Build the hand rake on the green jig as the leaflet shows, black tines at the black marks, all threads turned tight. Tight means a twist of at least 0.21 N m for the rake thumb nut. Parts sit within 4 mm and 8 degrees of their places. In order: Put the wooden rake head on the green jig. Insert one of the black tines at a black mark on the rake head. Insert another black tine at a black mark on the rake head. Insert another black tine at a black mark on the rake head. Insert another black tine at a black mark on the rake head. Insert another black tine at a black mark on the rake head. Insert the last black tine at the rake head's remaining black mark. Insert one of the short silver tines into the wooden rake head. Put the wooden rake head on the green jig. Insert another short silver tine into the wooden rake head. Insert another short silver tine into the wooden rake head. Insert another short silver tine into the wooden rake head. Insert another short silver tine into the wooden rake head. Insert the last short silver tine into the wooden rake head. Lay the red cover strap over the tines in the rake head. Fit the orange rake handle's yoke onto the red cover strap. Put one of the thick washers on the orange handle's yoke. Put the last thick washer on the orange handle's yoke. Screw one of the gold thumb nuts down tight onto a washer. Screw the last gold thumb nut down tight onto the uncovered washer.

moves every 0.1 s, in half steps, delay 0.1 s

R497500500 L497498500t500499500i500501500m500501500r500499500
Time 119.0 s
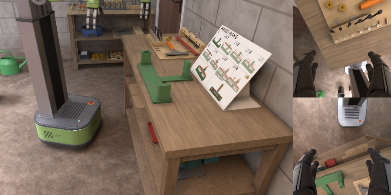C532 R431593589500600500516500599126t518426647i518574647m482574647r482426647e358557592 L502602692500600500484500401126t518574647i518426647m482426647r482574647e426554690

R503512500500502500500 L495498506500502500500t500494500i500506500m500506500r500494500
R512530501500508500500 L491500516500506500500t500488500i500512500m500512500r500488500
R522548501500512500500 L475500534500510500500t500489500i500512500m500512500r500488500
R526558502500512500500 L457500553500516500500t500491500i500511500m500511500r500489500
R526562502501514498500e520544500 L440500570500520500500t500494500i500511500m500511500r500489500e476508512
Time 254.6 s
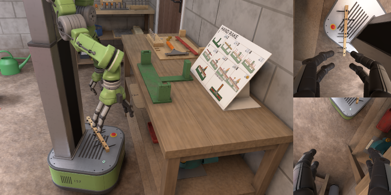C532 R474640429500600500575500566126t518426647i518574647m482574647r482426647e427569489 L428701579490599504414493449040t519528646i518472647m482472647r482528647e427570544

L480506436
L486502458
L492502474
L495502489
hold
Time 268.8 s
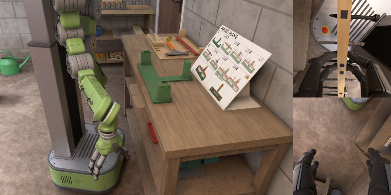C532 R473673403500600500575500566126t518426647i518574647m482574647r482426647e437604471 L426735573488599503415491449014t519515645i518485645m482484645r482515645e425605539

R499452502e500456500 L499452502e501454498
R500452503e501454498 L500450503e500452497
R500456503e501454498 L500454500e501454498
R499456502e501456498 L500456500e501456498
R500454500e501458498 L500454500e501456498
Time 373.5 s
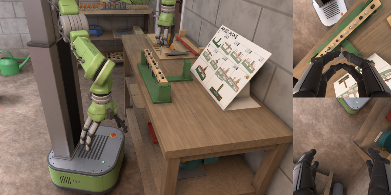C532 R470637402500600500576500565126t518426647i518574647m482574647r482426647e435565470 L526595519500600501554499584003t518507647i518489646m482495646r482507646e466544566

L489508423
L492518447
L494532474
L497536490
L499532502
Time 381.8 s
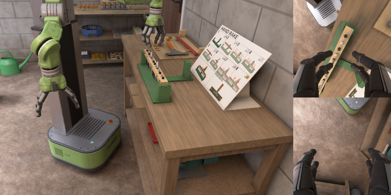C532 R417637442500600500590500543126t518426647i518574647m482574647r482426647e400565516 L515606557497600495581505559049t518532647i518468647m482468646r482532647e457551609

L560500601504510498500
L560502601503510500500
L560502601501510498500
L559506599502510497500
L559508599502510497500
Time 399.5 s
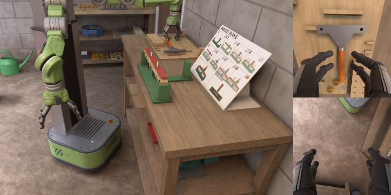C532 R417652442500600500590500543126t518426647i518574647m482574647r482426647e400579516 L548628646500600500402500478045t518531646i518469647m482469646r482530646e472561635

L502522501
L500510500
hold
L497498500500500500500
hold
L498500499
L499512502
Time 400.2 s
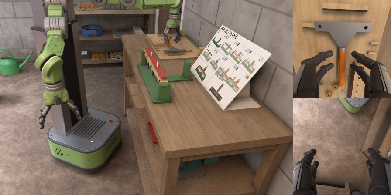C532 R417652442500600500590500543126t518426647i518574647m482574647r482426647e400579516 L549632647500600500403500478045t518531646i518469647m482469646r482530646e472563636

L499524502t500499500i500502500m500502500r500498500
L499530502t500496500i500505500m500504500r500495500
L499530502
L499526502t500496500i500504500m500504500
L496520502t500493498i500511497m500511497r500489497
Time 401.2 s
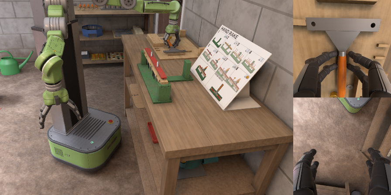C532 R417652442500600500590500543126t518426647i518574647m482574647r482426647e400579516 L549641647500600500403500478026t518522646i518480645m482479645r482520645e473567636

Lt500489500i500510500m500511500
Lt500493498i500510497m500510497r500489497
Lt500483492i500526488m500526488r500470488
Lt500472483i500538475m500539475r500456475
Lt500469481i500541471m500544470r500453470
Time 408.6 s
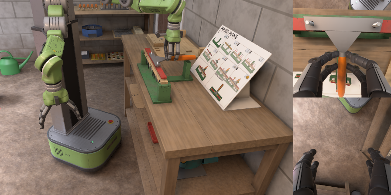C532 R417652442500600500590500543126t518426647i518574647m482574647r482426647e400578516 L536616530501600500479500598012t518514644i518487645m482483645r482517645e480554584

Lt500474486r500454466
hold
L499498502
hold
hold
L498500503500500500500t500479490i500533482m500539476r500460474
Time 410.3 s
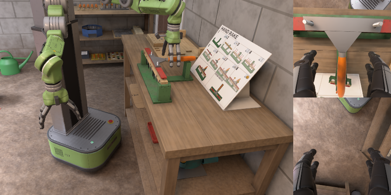C532 R417652442500600500590500543126t518426647i518574647m482574647r482426647e400578516 L536617530501600500479500598126t518575646i518426647m482426647r482574647e480554584

L499468504
L499454512t500493500i500505500m500505500r500495500
L497458525500498500500t500489500i500510500m500511500r500490500
L499468546t500488500i500512500m500512500r500489500
L501484570t500490500i500511500m500511500r500490499
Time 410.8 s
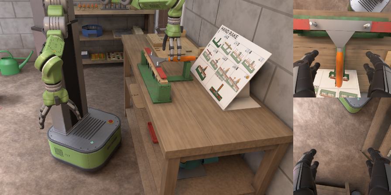C532 R417652442500600500590500543126t518426647i518574647m482574647r482426647e400578516 L536609533501600500478500598117t518566647i518434647m482434647r482566647e479552586

L501494587t500493500i500511500m500511500r500490499
L500500596500498500500t500495500i500511500m500512500r500490500
L500500599t500495500i500511500m500511500r500489500
L500500599502498501500t500494499i500511499m500511498r500488499
L501500597t500493500i500511495m500512493r500489496
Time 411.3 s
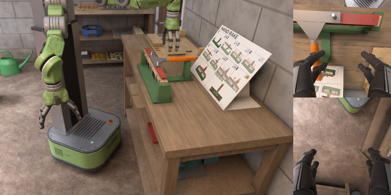C532 R417652442500600500590500543126t518426647i518574647m482574647r482426647e400578516 L536608556501600499477501597089t518555647i518450647m482451647r482551647e474556599

L501500597502498501500t500492500i500512490m500512489r500488490
L501502597t500491499i500513485m500513486r500487485
L500502599502498501500t500491495i500511488m500511490r500488488
L500504599t500491492i500510493m500511494r500489493
L501506597t500491489i500510498m500510498r500490498
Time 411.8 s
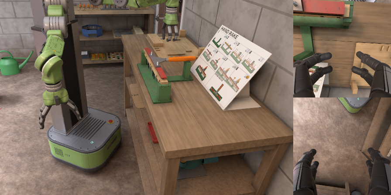C532 R417652442500600500590500543126t518426647i518574647m482574647r482426647e400578516 L537608580501600499476501597056t518541644i518470632m482470632r482531632e468559612

L501510597502498501500t500489488i500506499m500506499r500494499
L500512596t500490492i500505500m500504500r500495500
L500512596500498500500t500492496i500503500m500502500r500497500
L501514594500498500500t500492499
L501514594t500496499i500502499m500502499r500498499
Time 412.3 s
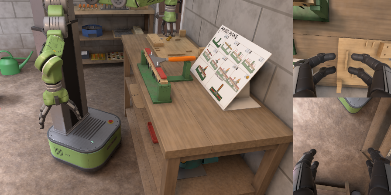C532 R417652442500600500590500543126t518426647i518574647m482574647r482426647e400578516 L537611605500600499474501597033t518527631i518478631m482478631r482522631e463562622

L501516594503498500500t500492497i500510496m500510496r500490496
L500514596t500498500i500501500m500500501r500499500
L500516596502498501500t500496499i500506498m500506498r500494498
L500516596500498500500t500501501i500495502m500495502r500505502
L501514594t500501501
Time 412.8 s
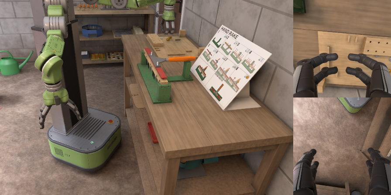C532 R417652442500600500590500543126t518426647i518574647m482574647r482426647e400578516 L538615630500600499473501596020t518520630i518484629m482483629r482516629e462565629

L501514594501498498500
L501514594
L501514594502498501500
L500514596502498501500
L501514594
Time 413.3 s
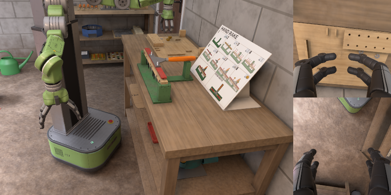C532 R417652442500600500590500543126t518426647i518574647m482574647r482426647e400578516 L538619654500600499471501596026t518521631i518479630m482479630r482521631e464568636

L499516593501498498500
L498514595
L499514593503498500500
L501514594
L501514594501498498500
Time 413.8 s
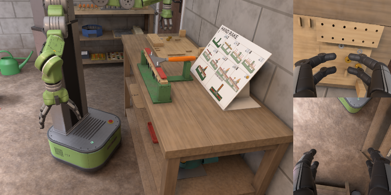C532 R417652442500600500590500543126t518426647i518574647m482574647r482426647e400578516 L538624679500600499470500595026t518521631i518479630m482479630r482521631e469569646

L501516584502498497500
L497522565503498492500
L497526542507500483500
L496528522510500473500
L495528506513500465500
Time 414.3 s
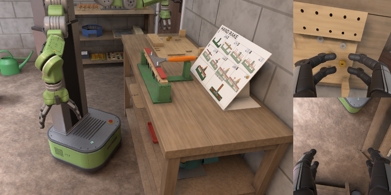C532 R417652442500600500590500543126t518426647i518574647m482574647r482426647e400578516 L539629696508600502469501595026t518521631i518479631m482479630r482521631e471571654

L493528500513498462500
L494526498513500465500
L496524499511500468500
L497518500508500476500
hold
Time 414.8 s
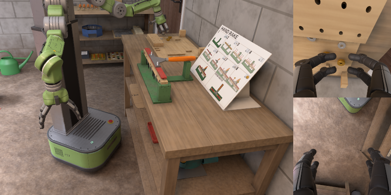C532 R417652442500600500590500543126t518426647i518574647m482574647r482426647e400578516 L539636697536592512469500595026t518521631i518479631m482479630r482521631e455583645

hold
hold
L498500499
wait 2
L497500498
hold
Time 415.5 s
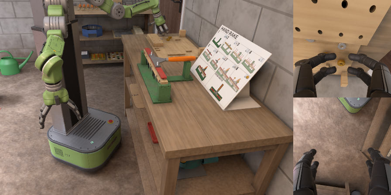C532 R417652442500600500590500543126t518426647i518574647m482574647r482426647e400578516 L539637697539591512469500595026t518521631i518479631m482479630r482521631e452585644

hold
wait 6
L498510499
L498520499
L497526500
L499526502
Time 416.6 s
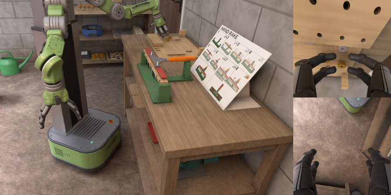C532 R417652442500600500590500543126t518426647i518574647m482574647r482426647e400578516 L539640696539591512469500595026t518521631i518479631m482479630r482521631e452586643

L499520502
L498514499t500495500i500503500m500503500r500497500
L498506499t500493500i500505500m500505500r500495500
L497504500r500495500
L499500502i500505500m500505500r500495500
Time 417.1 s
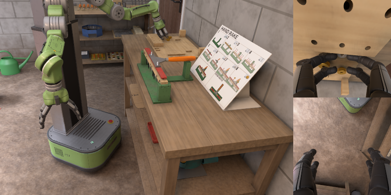C532 R417652442500600500590500543126t518426647i518574647m482574647r482426647e400578516 L539644696539591512469500595018t518516631i518482631m482482631r482518631e452587643

L499500502502498501500t500503500i500501500m500505500r500495500
Lm500505500r500495500
L499500502500500500500i500499499m500505500r500495500
Li500499500m500505500r500495500
Lm500505500r500495500
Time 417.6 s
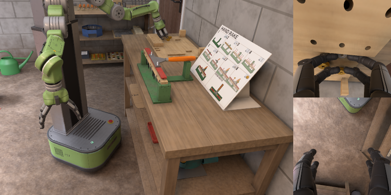C532 R417652442500600500590500543126t518426647i518574647m482574647r482426647e400578516 L539644696538591513469500595019t518518631i518483630m482489631r482511631e452587643

Lm500505500r500495500
Lm500505500r500495500
Lt500496499i500504498m500502498r500497498
Lt500495499m500502498
Li500505499m500503498r500497498
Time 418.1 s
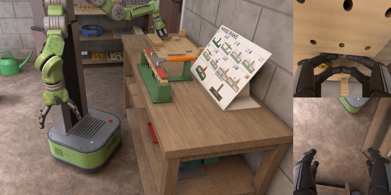C532 R417652442500600500590500543126t518426647i518574647m482574647r482426647e400578516 L539644696538591513469500595017t518516630i518484630m482493631r482506631e452587643

hold
L498498499
L498488499i500504498r500497498
L500478500499500502500
L500466503495500514500
L502458501490500527500t500497498i500505498
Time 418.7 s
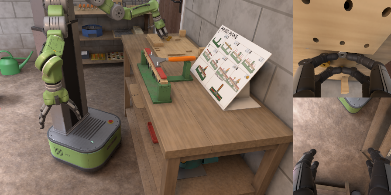C532 R417652442500600500590500543126t518426647i518574647m482574647r482426647e400578516 L539642696538592513469500595016t518516631i518484631m482493630r482506630e452586643

L503452502489500536500m500503498
L502452501487500538500t500496498m500504498r500496498
L502454494487500538500i500506497
L500454483489502536500m500504498
L497458460492508524500
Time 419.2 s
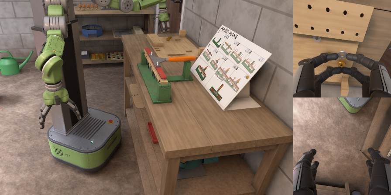C532 R417652442500600500590500543126t518426647i518574647m482574647r482426647e400578516 L539631696510599504468500595016t518516631i518484631m482494630r482506630e468574652

L493464435496516509500
L489472410499520502500
L487476395500524500500
L488478387500526500500
L489480386499526502500
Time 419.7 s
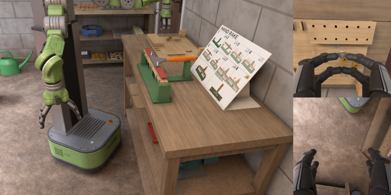C532 R417652442500600500590500543126t518426647i518574647m482574647r482426647e400578516 L537623678500600501482499598016t518516631i518484631m482494630r482506630e468570645

L489480386497526500500
L488480387497526500500
L489480386497526500500e477502464
Re500502500 L487480385497528500500e483508468
Re500498500 L487480385497528500500e488510469
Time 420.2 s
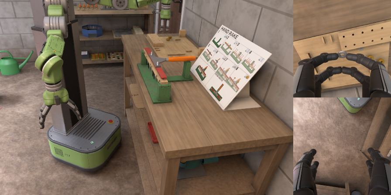C532 R417652442500600500590500543126t518426647i518574647m482574647r482426647e400579516 L534618649500600501505499600016t518516631i518484631m482494630r482506630e460569634

Re500494500 L489478386497526500500e491504471
L489480386499526502500
L489480386497526500500
L489480386497526500500
L488480387497526500500
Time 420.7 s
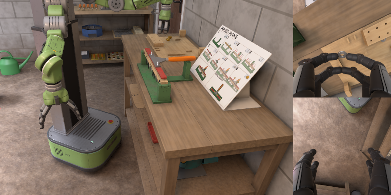C532 R417652442500600500590500543126t518426647i518574647m482574647r482426647e400578516 L532612619500600501528499596016t518516631i518484631m482494630r482506630e458569627

L488478387498526499500
L488480387498526499500
L488484387497526500500
L489486386497526500500
L489490386497526500500
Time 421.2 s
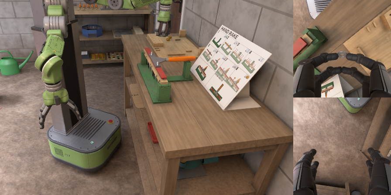C532 R417652442500600500590500543126t518426647i518574647m482574647r482426647e400578516 L529607589500600501550499587016t518516631i518484631m482494630r482506630e460565618

L488492387497526500500
L488496387497526500500
L488496387498526499500
L489498389498526499500
L489498389498526499500
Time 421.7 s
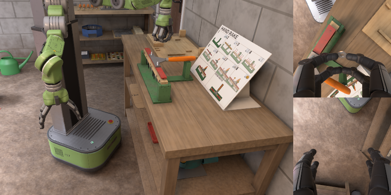C532 R417652442500600500590500543126t518426647i518574647m482574647r482426647e400578516 L526606559500600501569499573016t518516631i518484631m482494630r482506630e466561604

L489500389498526499500
L489498389498526499500
L491498387497526500500
L491498387497526500500
L489498389498526499500
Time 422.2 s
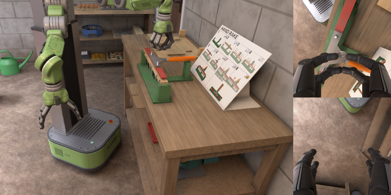C532 R417652442500600500590500543126t518426647i518574647m482574647r482426647e400578516 L523606529500600501584500555016t518516631i518484631m482494630r482506630e473555585

L489498396497524498500
L492500415497520498500
L496504438494514498500
L497506466483508493500
L500508490469504488500
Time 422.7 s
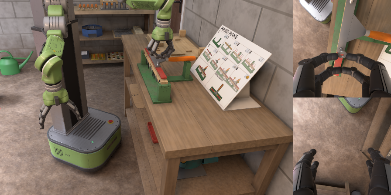C532 R417652441500600500590500543126t518426647i518574647m482574647r482426647e400578516 L521606504500600501593500537016t518516631i518484631m482494630r482506630e477545568

L498510506463500486500
L499508512462500485500
L499510509462500485500
L498510506465500487500
L499506504479500492500
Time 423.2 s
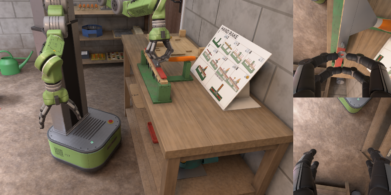C532 R417652442500600500590500543126t518426647i518574647m482574647r482426647e400578516 L521609502512595471593499536016t518516631i518484631m482494630r482506630e469565581

hold
L500500500
hold
hold
hold
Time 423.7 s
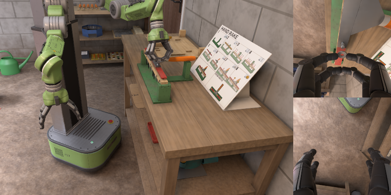C532 R417652442500600500590500543126t518426647i518574647m482574647r482426647e400578516 L521610502515592463593500536016t518516631i518484631m482494630r482506630e466570586

hold
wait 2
L495500514
L491502523497500500500
L492504521
L497506515i500507496r500495497
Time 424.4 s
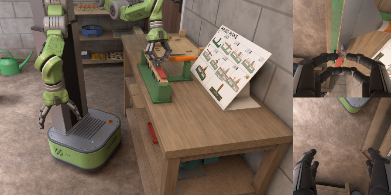C532 R417652442500600500590500543126t518426647i518574647m482574647r482426647e400578516 L520610505515591462593500536016t518516631i518484631m482494630r482506630e465572588

L500510507
L500512503
L499512502
L499514502
L498514503
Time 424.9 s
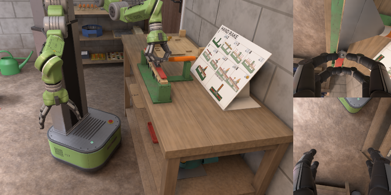C532 R417652442500600500590500543126t518426647i518574647m482574647r482426647e400578516 L520613505515591462593500536016t518516631i518484630m482494630r482506630e465573589

L498512503
hold
L500502503
hold
hold
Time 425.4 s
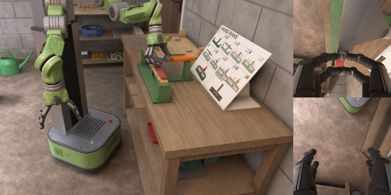C532 R417652442500600500590500543126t518426647i518574647m482574647r482426647e400578516 L520615506515591462593500536016t518516631i518484630m482494630r482506630e464574589

Lt500497498i500505498m500503498r500497498
Lt500499499i500502499m500501499r500499499
Lt500501500i500499500m500499500r500501500
Lt500502500m500499500r500501500
Lt500503500i500497500m500498500r500502500
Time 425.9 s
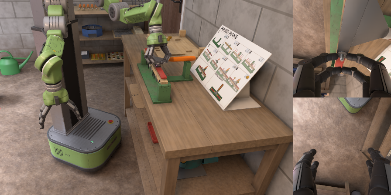C532 R417652442500600500590500543126t518426647i518574647m482574647r482426647e400578516 L520616506515591462593500536017t518516631i518484630m482493630r482507630e464574589

Lt500503500i500497500m500497500r500503500
Lt500506500i500494500m500493500r500507500
Lt500507500i500493500m500487500r500513500
Lt500503500i500496500
Lt500499500i500499500
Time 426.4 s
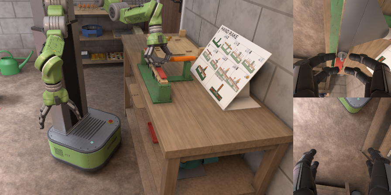C532 R417652442500600500590500543126t518426647i518574647m482574647r482426647e400578516 L520616506515591462593500536031t518524631i518477631m482484630r482516630e464574589

Li500502500
hold
L499496502502500501500
L500490500514500505500
L498482499527500510500
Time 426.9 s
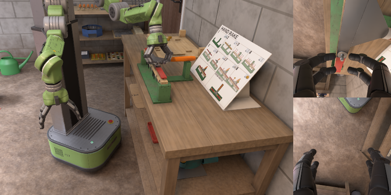C532 R417652442500600500590500543126t518426647i518574647m482574647r482426647e400578516 L520615506514592463593500536028t518522631i518478630m482479630r482521630e465574589

L500476497535500513500
L501474498537500514500
L502474501537500514500
L500476510532498513500i500501500
L500478530521494508500
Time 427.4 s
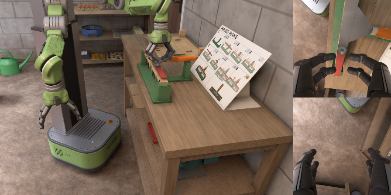C532 R417652441500600500590500543126t518426647i518574647m482574647r482426647e400578516 L520610506502600493593500536027t518522631i518478630m482479630r482521630e473556575

L503484554509488504500
L506492581502482501500
L510496601500476500500
L511500611500472500500
L511500614500472500500
